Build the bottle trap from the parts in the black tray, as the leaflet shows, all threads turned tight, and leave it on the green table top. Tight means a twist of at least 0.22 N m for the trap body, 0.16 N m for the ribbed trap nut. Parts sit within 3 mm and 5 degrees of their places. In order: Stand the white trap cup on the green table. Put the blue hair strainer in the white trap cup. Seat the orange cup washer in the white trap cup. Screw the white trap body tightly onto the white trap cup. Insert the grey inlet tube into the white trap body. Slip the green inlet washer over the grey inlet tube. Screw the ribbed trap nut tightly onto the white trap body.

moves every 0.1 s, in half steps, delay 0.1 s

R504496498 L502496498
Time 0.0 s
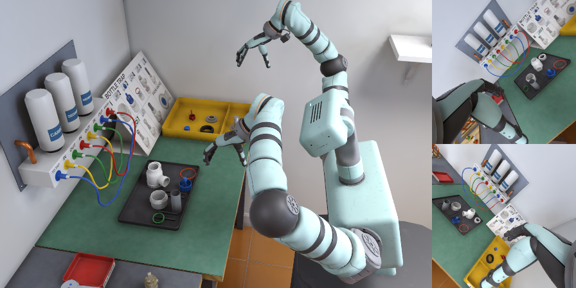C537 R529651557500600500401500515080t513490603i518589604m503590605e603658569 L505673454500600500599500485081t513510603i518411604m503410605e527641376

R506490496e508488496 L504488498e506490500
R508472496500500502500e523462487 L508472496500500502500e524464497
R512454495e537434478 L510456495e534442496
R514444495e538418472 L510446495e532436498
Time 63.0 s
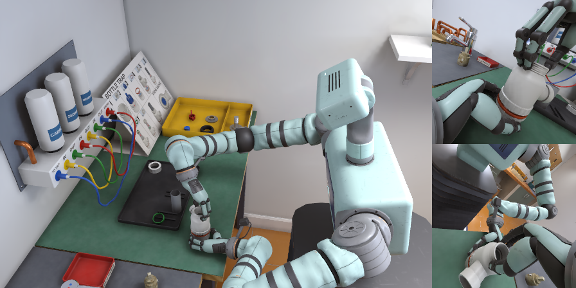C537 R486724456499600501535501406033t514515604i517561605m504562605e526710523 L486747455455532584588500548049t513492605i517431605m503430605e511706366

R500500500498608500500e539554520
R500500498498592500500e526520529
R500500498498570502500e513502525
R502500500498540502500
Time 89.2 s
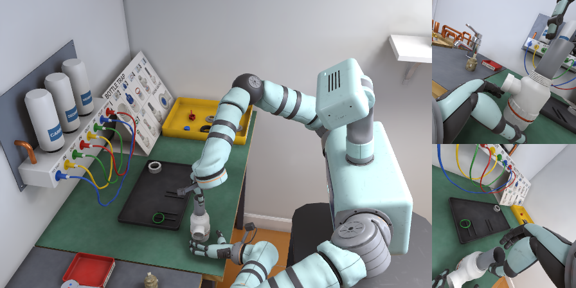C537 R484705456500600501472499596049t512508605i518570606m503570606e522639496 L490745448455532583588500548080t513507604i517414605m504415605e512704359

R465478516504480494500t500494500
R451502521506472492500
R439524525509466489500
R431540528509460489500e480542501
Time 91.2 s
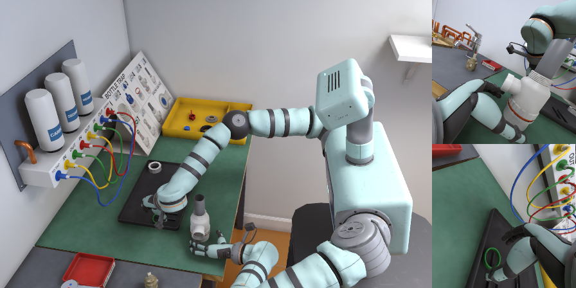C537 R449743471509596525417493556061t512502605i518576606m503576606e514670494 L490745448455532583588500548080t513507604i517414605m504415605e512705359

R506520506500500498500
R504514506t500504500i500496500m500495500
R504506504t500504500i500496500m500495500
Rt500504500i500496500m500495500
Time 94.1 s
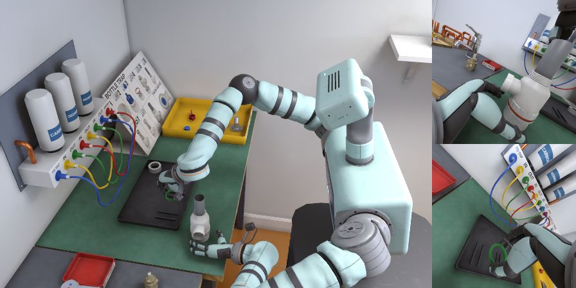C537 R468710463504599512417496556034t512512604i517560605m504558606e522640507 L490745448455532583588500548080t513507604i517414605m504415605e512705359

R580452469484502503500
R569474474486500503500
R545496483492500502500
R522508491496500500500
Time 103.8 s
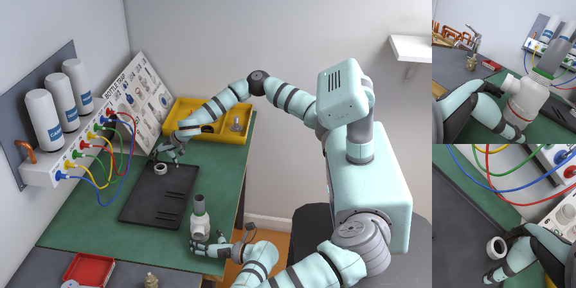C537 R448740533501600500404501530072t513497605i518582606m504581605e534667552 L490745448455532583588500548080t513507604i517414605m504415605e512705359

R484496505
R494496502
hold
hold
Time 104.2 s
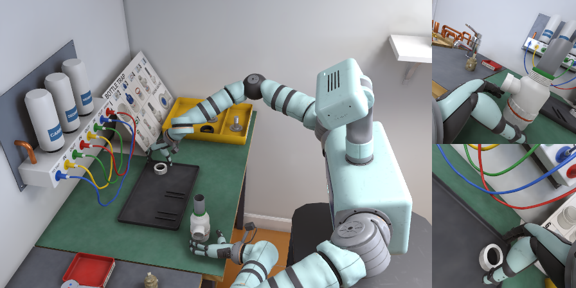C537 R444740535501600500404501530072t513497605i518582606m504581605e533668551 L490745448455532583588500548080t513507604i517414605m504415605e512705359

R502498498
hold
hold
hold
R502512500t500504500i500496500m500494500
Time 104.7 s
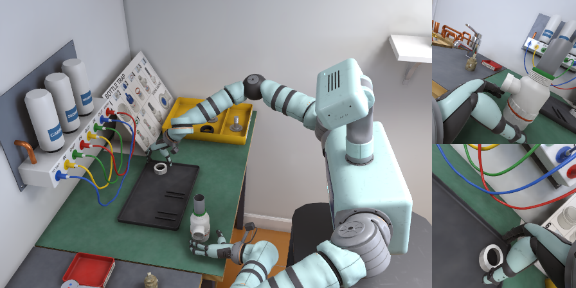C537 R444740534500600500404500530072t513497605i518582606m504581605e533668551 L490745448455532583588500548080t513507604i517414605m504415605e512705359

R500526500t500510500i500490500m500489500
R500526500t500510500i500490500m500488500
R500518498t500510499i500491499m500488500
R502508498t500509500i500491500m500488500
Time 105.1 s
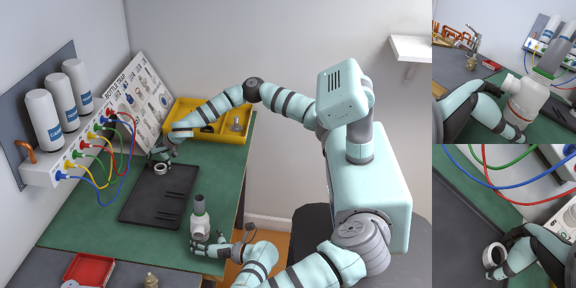C537 R444745535500600500404501530053t513506605i517572606m504571605e531672550 L490745448455532583588500548080t513507604i517414605m504415605e512705359

Rt500510500i500489500m500495500
Rt500503500i500499500m500499500
Rt500511499i500496499m500497499
Rt501520497i500491498m500494498
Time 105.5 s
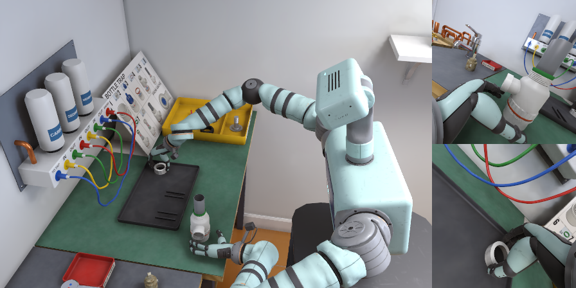C537 R444746535500600500404500530044t513510605i518567605m503566606e531672550 L490745448455532583588500548080t513507604i517414605m504415605e512705359

Rt501521496i500488498m500492498
Rt501523495i500486497m500489497
hold
hold
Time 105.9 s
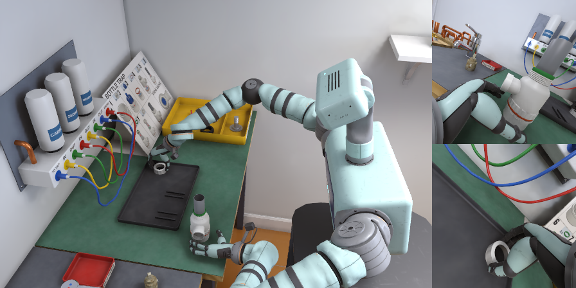C537 R444746535500600500404500530041t513511604i518565605m503566605e531672550 L490745448455532583588500548080t513507604i517414605m504415605e512705359

R506478494500498502500
R511460485500496502500
R522448465500488500500
R531442442500480500500t501516498i499491499m501492499
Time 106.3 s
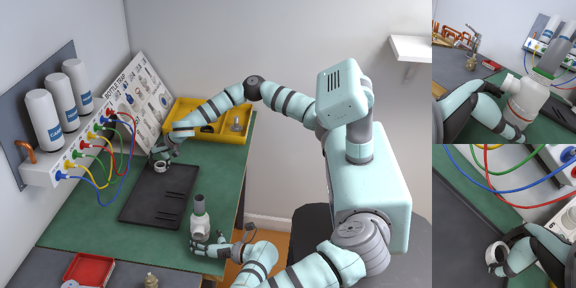C537 R446740531500600500403500525041t513511604i518565605m503566605e533668552 L490745448455532583588500548080t513507604i517414605m504415605e512705359

R540436424500474500500t501517497
R547434413500472498500t501520496i499489498m501491498
R551434407500470498500t501522496i499487498m500490498
R551436405500468498500t501523495m500489497
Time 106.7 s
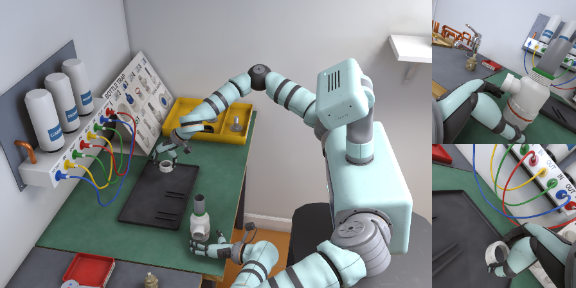C537 R455726513500600500400500505042t513511604i518565605m504566606e537658553 L490745448455532583588500548080t513507604i517414605m504415605e512705359

R551438405500466498500
R553442403500466498500
R553444403500466498500
R553444403500466498500
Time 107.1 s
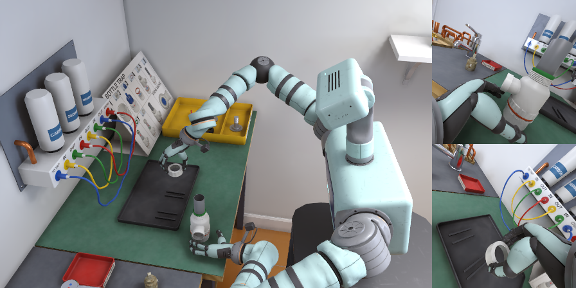C537 R466714492500600500402500480041t513511604i517565605m503566606e537651551 L490745448455532583588500548080t513507604i517414605m504415605e512705359

R553446401500466498500
R552448399498466500500
R554454399498466498500
R555462403500466498500
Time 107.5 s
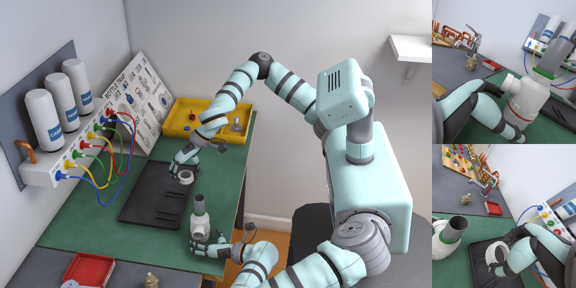C537 R478703471500600500410501456041t513511604i517565605m503566606e535645544 L490745448455532583588500548080t513507604i517414605m504415605e512705359

R547474415500470500500
R536490432500478500500
R524506459498486498500t500519497i500488498m501491498e484498473
R513514481498492498500t500517498i500490499e489506487
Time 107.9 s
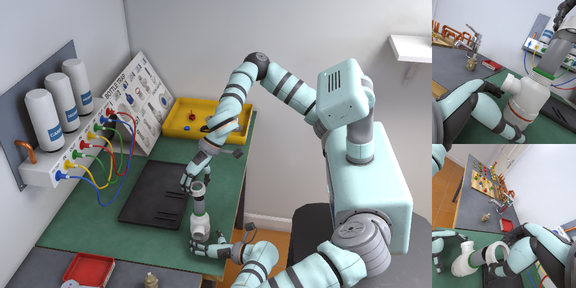C537 R485701456501600501419501441041t513511604i517565605m503566606e531643537 L490745448455532583588500548080t513507604i517414605m504415605e512705359

R506512494t500516498i500491499m501492498
R502506500
hold
hold
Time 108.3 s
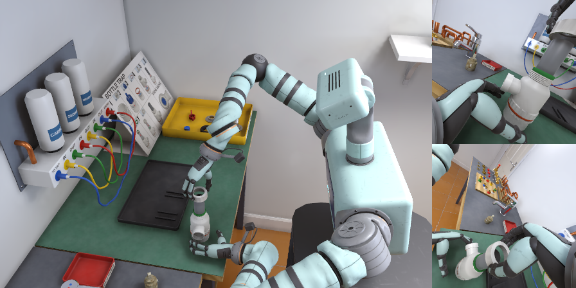C537 R486704455501600500420501440042t513510605i518565605m504565605e530644537 L490745448455532583588500548080t513507604i517414605m504415605e512705359

L502496500
hold
hold
hold
R502498502
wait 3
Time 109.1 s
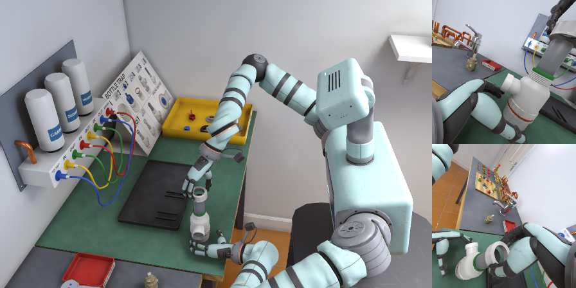C537 R486704455501600500420501440042t513510605i518565605m504565605e530644537 L490745448455532583588500548080t513507604i517414605m504415605e512705359

R502502500502500502500
R502506498502500504500
R502510498502500504500
R502514500
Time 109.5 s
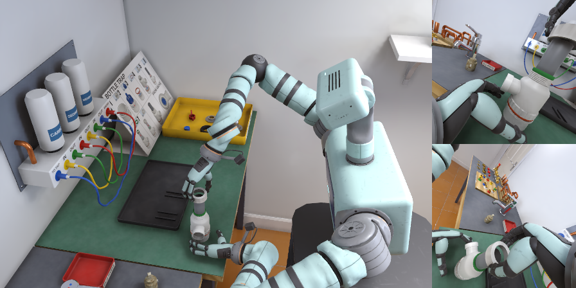C537 R485705455499600502420500440042t513510605i518565605m504565605e529644536 L490745448455532583588500548080t513507604i517414605m504415605e512705359

R502514500
R502510500
R502504500
R504502500
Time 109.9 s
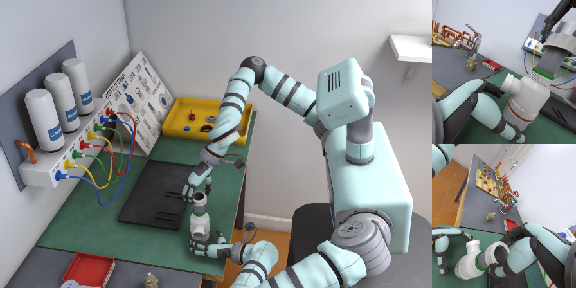C537 R485708455499600502420500440042t513510605i518565605m504565605e529646536 L490745448455532583588500548080t513507604i517414605m504415605e512705359

hold
hold
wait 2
R506498500498500500500
R506500500
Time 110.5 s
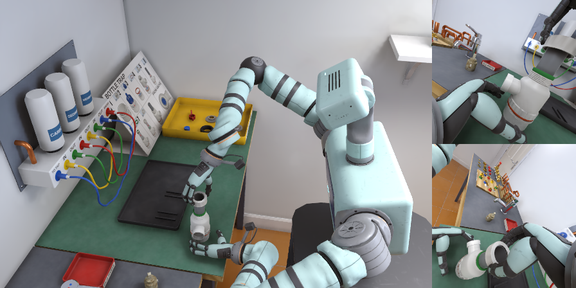C537 R486709455499600501420500440042t513510605i518565605m504565605e529646537 L490745448455532583588500548080t513507604i517414605m504415605e512705359

R504502500t502517497
hold
R502500500
Rt501518497i499491498m500492498
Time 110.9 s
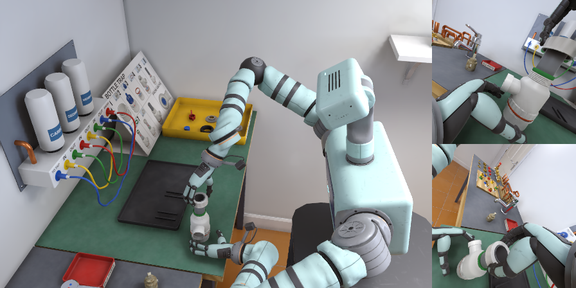C537 R486709455499600501420500440042t514511604i518565605m504565605e529647537 L490745448455532583588500548080t513507604i517414605m504415605e512705359

Rt500520497i499489498m500491498
Rt501523496i499488498
Rt501524495i500487497m500490497
R502500500t501527494i500484497m501488497 L502498502t500496500i500504500m499503500
R502512500t502533491i500481496m501487496 L498500508t500493500i500506500m499505500
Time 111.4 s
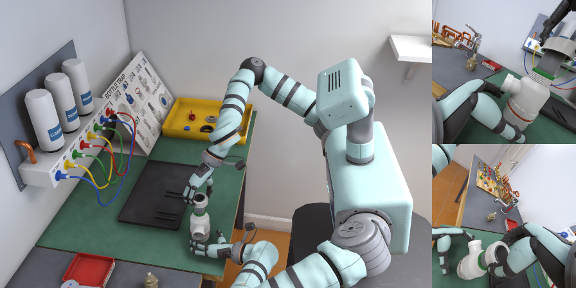C537 R486710455499600501420500440041t514511604i517565605m503565605e529647537 L490745448455532583588500548080t513507604i517414605m504415605e512705359

R502526500i499481495m501486496 L493502514
R502536500t501527494i499485497m500489497 L487504521t500494500i500505500m500505500e491500523
R502538500t500524495i499487498m500490497 L485508525t500493500i500505500m500505500e491500527
R502530500 L489506521t500493500i500505500m500505500
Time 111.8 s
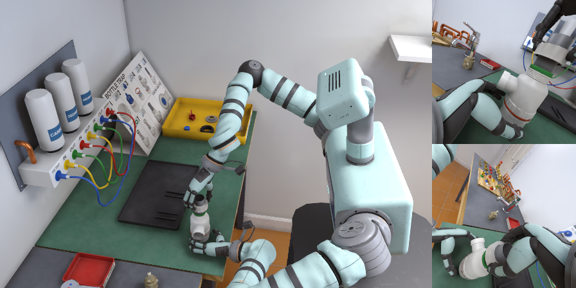C537 R486716455499600501420500440041t514511605i517565605m503565605e527651536 L487746452455532583588500548065t513499604i517422605m503421605e511705364

R502518500 L495500514t500494500i501505500m500505500
R502508500 L500500506t500494500i501505500m500505500
R502502500t501526494i500485497m501489497 L502498502t500500501i500505500m500505500
Lt500501500i500505500m500505500
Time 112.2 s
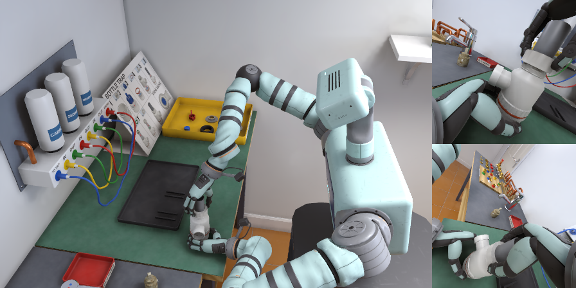C537 R486720455499600501420500440041t513511605i517565605m503565605e526653536 L486747454455532583588500548053t513493604i518427605m503427605e511706366

R502500500t502529492i499483496m501487496 Lt500499500i500501500m501500500
Rt502532491i499481495m500486496 Lt501485499i500507500m500503500
R504500500t503534490 Lt501472496i500515499m500506499
R504500500500504500500t502532491 Lt502464492i499521497m500511498
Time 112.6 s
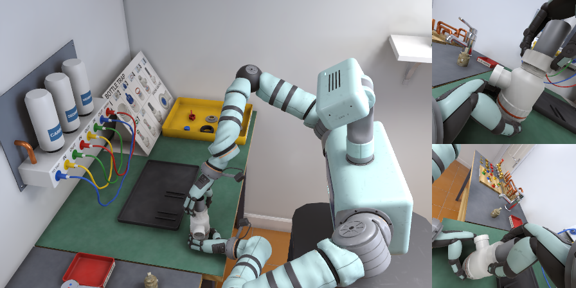C537 R486720455499600501420500440041t513511604i517564605m503565605e526653536 L486747454455532583588500547050t513492604i518429605m503428605e511706366

R502500500500522500500t502530492i500483496m501487496 Lt502466492
R500500500500546500500 Lt503466491i499522496m500512498
R500500498500576500500t503528493i499484497m501488497
R500500498500598500500i499485497
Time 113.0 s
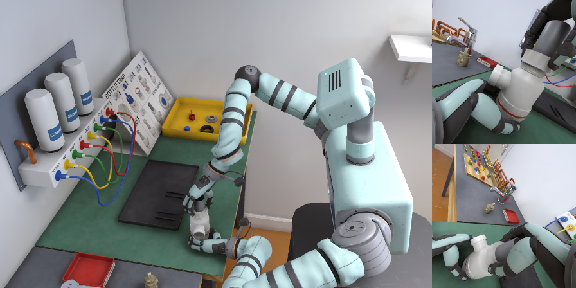C537 R486720455500600501405500470041t512511604i518564605m504566605e523651530 L486747454455532583588500547049t513491605i517430605m503429605e511706366

R500500500500608500500t503527494
R500500500500610502500
R500500500500610502500
R502500502502610502500
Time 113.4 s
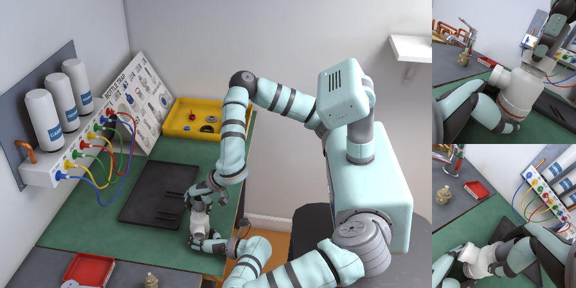C537 R485720455500600500413500549041t513511605i518565605m504566605e519648511 L486747454455532583588500548049t513491605i517430605m503429605e511706366

R502500502502610500500
R502500502500610500500t502526494i499485497
R502500502500610500500
R504500504500610500500e491538448
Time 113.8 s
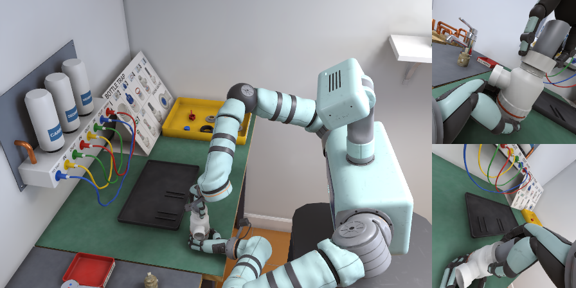C537 R484720455501600500478500597041t513511604i518565605m504565605e518651495 L486747454455532583588500548049t513491605i517430605m503429605e511706366

R504500502500610500500
R504502502500610500500
R506502504500608502500
R506502504500608502500
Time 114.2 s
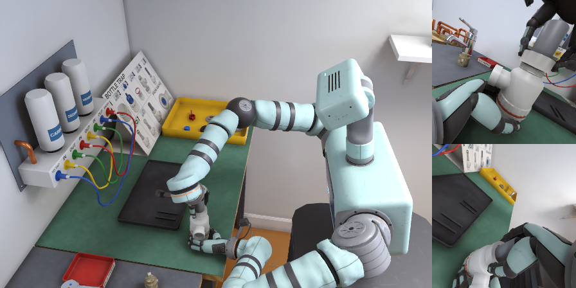C537 R485721456500600500557500582041t513511604i518565605m504565605e516659490 L486747454455532583588500548049t513491605i517430605m503429605e510706366

R504502502498610500500
R506502502498610500500
R506502504498610500500
R506502502498610500500
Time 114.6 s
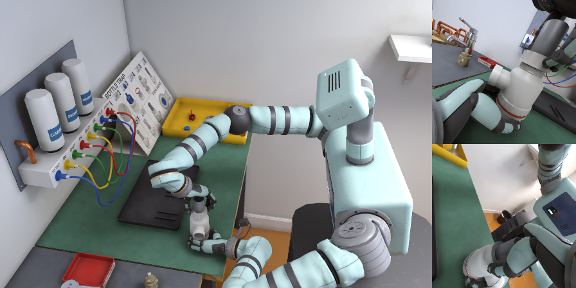C537 R485721456499600500599501514041t513511604i518565605m504565605e514670500 L486747454455532583588500548049t513491605i517430605m503429605e510706365

R506502502498610500500
R506502502498610500500
R504502500498610498500
R504500500498612498500e536600564
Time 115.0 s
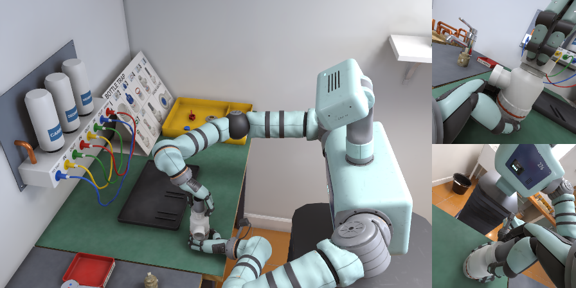C537 R486721456499600500577501437041t514511604i518564605m504565605e517688518 L486747454455532583588500548049t513491605i517430605m503429605e510706365

R504500500498612500500
R504502498498610500500
R502500498498610500500e542578528
R502500498498608500500
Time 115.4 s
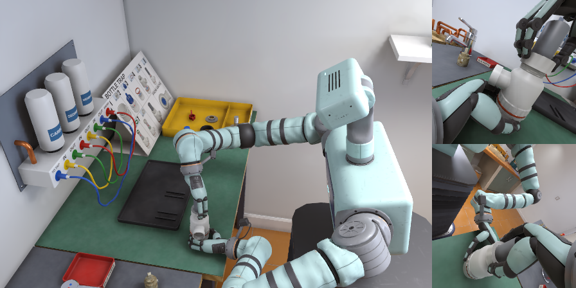C537 R486721455499600501505501400041t513511604i518564605m504565605e526707527 L486747454455532583588500547049t513491605i517430605m503429605e511706365

R502500498498592500500
R502500498498570502500
R502500500498540500500
R502500500500514500500
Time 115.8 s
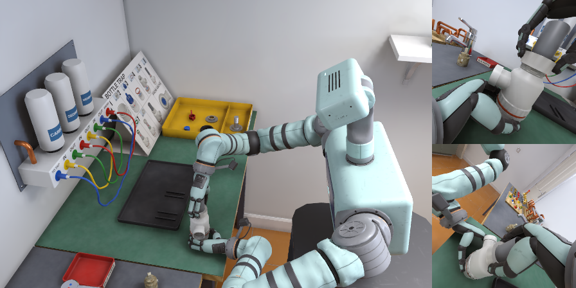C537 R486721455499600500454500411041t513511604i518565605m504565605e530713529 L486747454455532583588500547049t513491605i517430605m503429605e511706366

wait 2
R502498502t502520497i499489498m500491498
Rt501507500i500496500m500497500
R502498500t500499500i500501500m500501500
R504498500500498500500t500499500i500501500
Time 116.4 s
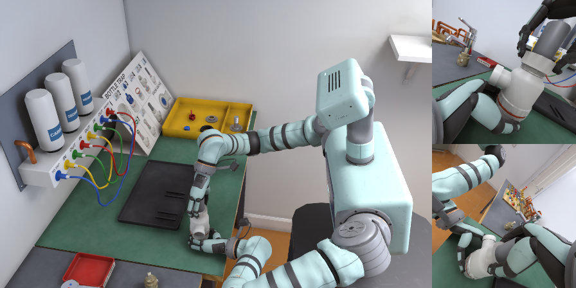C537 R486721455499600500453500412043t513510605i518565606m503566606e530713529 L486747454455532583588500547049t513491605i517430605m503429605e510706366

R502498502500478500500t500499500i500502500m500502500
R502498502500454500500t500498500i500502500m500502500
R502496502502426498500t500495500i500505500m500505500
R502496502502402498500t500493500i500508500m500509500e469452484
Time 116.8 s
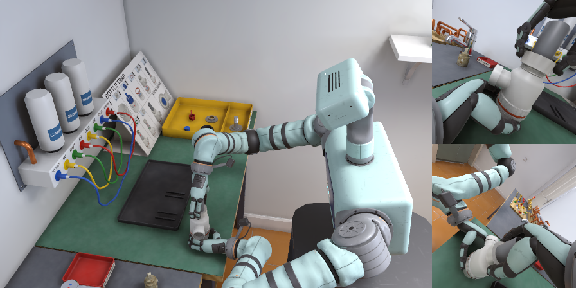C537 R486721456500600501486501401049t513507605i518569605m503569606e527709529 L486747454455532583588500548049t513491605i517430605m503429605e510706366

R500496502500394500500t500496500i500506500m500507500 Lt501466491
R500496502500392500500m500503500
R498494502500390500500
R498494502500390500500m500499500
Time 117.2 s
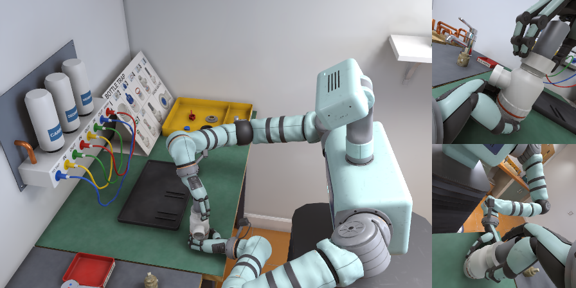C537 R486721456500600501563500422059t513503605i518574606m503576606e519693521 L486747454455532583588500548049t512491605i517430605m503429605e510706366

R498496502500392500500
R500496500500392500500
R500496500500392502500
R500496500500392502500t500501500
